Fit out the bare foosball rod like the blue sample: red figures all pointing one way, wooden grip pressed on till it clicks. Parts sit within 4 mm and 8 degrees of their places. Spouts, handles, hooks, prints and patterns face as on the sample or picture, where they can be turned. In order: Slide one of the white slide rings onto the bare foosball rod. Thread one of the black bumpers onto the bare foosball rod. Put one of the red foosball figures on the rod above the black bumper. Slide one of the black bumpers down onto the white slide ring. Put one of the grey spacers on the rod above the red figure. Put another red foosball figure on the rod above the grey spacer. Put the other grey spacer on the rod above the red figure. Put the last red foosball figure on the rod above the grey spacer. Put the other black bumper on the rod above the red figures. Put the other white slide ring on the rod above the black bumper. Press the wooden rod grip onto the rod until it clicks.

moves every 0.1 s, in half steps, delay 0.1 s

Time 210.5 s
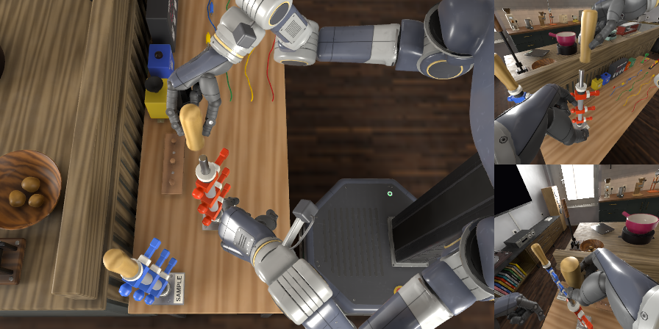C569 R485677333499571430400500501015t515525624i515566625m506545563r490542556l478542551e534709400 L510704308519582554594500466034t515487625i515420626m506457574r490460566l479460559e554728242

R511514485498498500500
R507508493
R504504498
hold
hold
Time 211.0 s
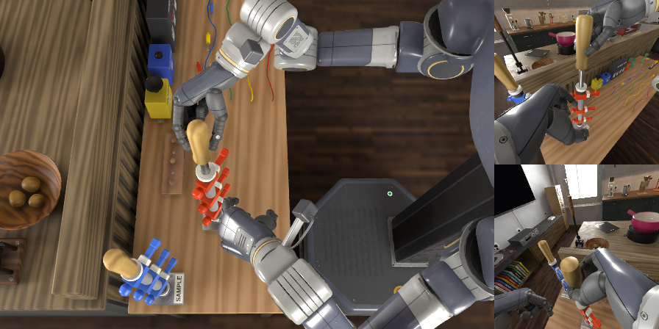C569 R487679329500571429400500500015t515525624i515566625m506545563r490542556l478542551e535711399 L510704308519582554594500466034t515487625i515420626m506457574r490460566l479460559e554728242

hold
hold
hold
R502498504
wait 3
R504502502504500500500t504527491i504475490l500500501
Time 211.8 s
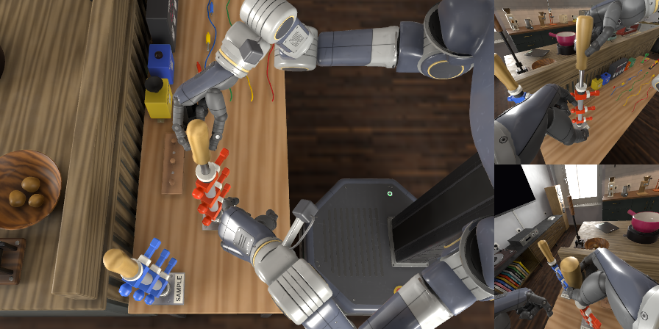C569 R487679329500571429400500500015t515525624i515566625m506545563r490542556l478542551e535711399 L510704308519582554594500466034t515487625i515420626m506457574r490460566l479460559e554728242

R506506499508500501500t505537484i506465483r500501500
R504508498506500501500t505538484
R504512500t505538483i507464482l501500500
R502516502i506463482
R502518502
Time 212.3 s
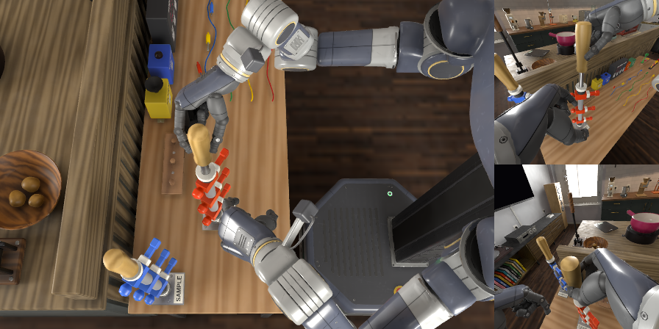C569 R487683329500573432400500500013t516527624i515565625m506545563r490543556l478542551e535713399 L510704308519582554594500466034t515487625i515420626m506457574r490460566l479460559e554728242

R502528502
R502540502
R502546502
R502544502e517536511
R502534502e513524509
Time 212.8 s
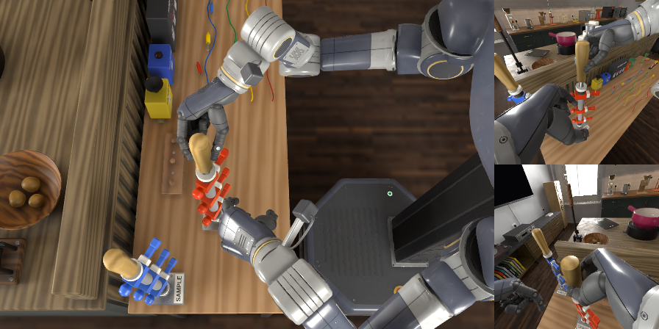C569 R487694329500573432400500500013t516527624i516566625m506545563r490543556l478542551e539722401 L510704308519582554594500466034t515487625i515420626m506457574r490460566l479460559e554728242

R502522500
R502514500
R502514502
R502516502
R502520500502500498500
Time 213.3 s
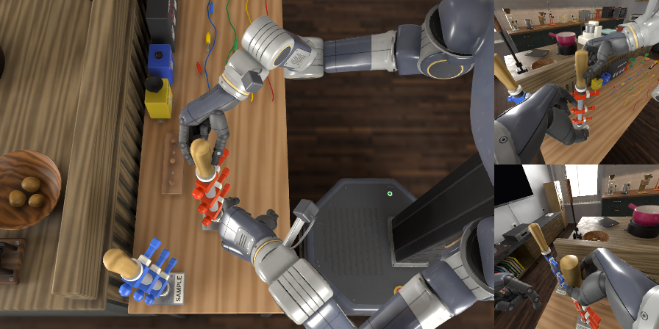C569 R487697330499573431400499500013t517527624i516566625m506545563r490543556l478542551e541725402 L510704308519582554594500466034t515487625i515420626m506457574r490460566l479460559e554728242

hold
R502518498t501537484
hold
hold
R502506498
R502498498
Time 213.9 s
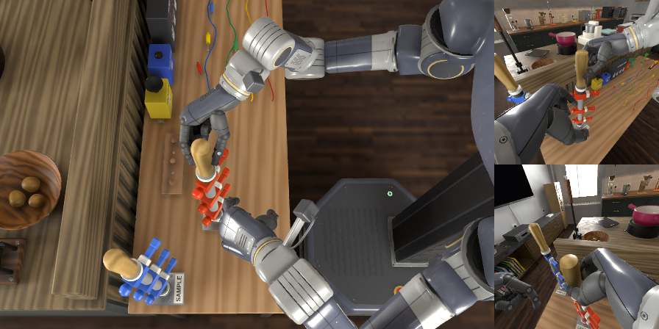C569 R487697330499573431400498500013t518527624i516566625m506545563r490543556l478542551e541726402 L510704308519582554594500466034t515487625i515420626m506457574r490460566l479460559e554728242

R502494498
R502492500
hold
hold
R502498502t502529489i505471488
R502500502t501510497i502489497
